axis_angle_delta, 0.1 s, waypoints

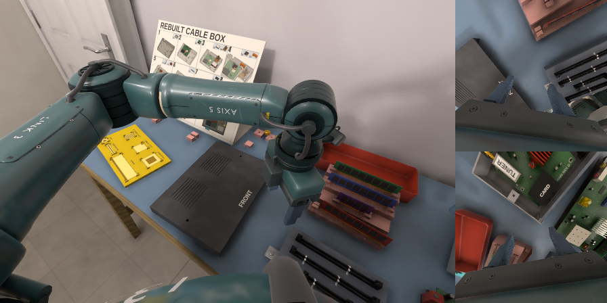R 356 -343 112, 1 0 -100, -96 -29 0, 70. L 359 -30 81, 0 0 -100, -89 -45 0, 70. Base. Camera 110 20 438, 70 17 -69, 23 -97 0

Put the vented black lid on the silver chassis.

right position: -0.1 -0.1 0.1; rotation: 0.58 -0.82 0.00 0.2
left position: -0.1 -0.1 0.0; rotation: 0.35 -0.15 -0.92 0.6
base: -0.3 2.9 6.4
